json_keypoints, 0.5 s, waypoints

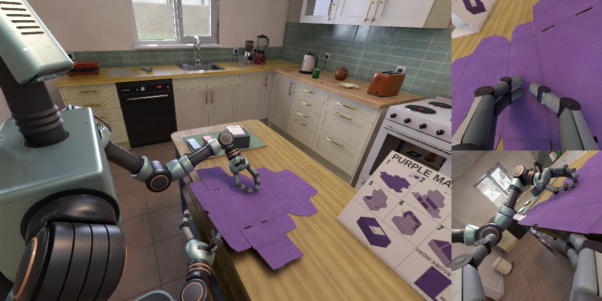R 334 -44 916, 47 88 -8, 65 -41 -64, 100, tips 0 -59 146, 12 58 147, -12 58 146. L 609 46 872, 14 -75 -65, -95 9 -30, 9, tips 0 13 145, 12 -13 147, -12 -14 147. Base. Camera 147 -477 1473, 45 72 -52, 86 -52 3
{"right": {"points": [277.4, -149.9, 926.0, 294.6, -19.9, 954.4, 372.7, -68.8, 877.5], "thumb": [0.0, -59.1, 145.5], "index": [11.5, 58.0, 146.6], "middle": [-11.5, 58.1, 146.5]}, "left": {"points": [592.8, 135.9, 949.7, 595.2, 47.5, 867.2, 623.2, 44.9, 876.0], "thumb": [0.0, 13.2, 144.8], "index": [11.5, -13.3, 146.8], "middle": [-11.5, -13.6, 146.8]}, "base": [0.0, 0.0, 0.000]}

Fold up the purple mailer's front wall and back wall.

{"right": {"points": [334.6, -147.1, 1029.3, 349.9, -15.0, 1047.4, 426.0, -67.9, 971.4], "index": [11.5, 57.8, 146.7], "middle": [-11.5, 57.8, 146.3]}, "left": {"points": [593.0, 135.8, 941.4, 589.7, 48.5, 856.9, 626.9, 45.2, 867.9], "thumb": [0.0, 24.1, 148.1], "index": [11.5, -14.2, 146.9], "middle": [-11.5, -9.7, 145.8]}, "base": [0.1, 0.3, 0.000]}
